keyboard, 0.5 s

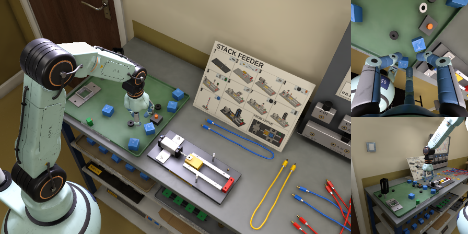R -146 1091 822, 1 100 2, 85 0 -53, 36, tips 0 -26 146, 22 13 146, -22 13 146. Base. Camera 2104, 0 80 60, 100 1 0

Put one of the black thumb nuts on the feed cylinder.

> a42 f28 w36 k1 q41 z2
